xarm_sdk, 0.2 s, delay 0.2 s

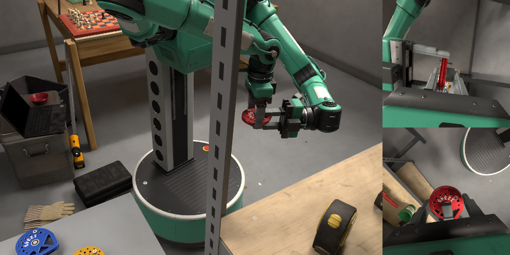R 481 -152 128, 1 0 -100, -82 58 -1, 75. L 486 -145 116, -61 -80 0, 0 0 -100, 32. Camera 980 -821 666, -62 53 -58, 65 76 0
right.set_servo_cartesian([480.7, -152.3, 128.0, -179.3, 0.2, -125.2])
right.set_gripper_position(582)
left.set_servo_cartesian([486.0, -144.6, 116.0, -90.3, 0.1, 142.7])
left.set_gripper_position(245)

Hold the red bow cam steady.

right.set_servo_cartesian([481.0, -152.4, 128.0, -179.4, 0.3, -125.3])
right.set_gripper_position(721)
left.set_servo_cartesian([486.2, -144.7, 116.5, -90.2, 0.1, 142.6])
left.set_gripper_position(0)
